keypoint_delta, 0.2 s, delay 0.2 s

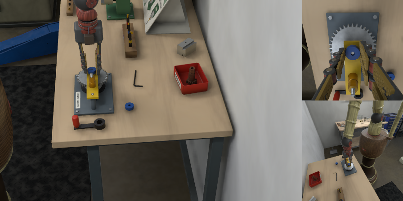R -201 1083 1408, 0 100 0, 99 1 14, 29. Camera 1181, 1 66 75, 100 -1 0

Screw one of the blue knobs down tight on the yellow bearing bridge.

R500500500485499497515499500
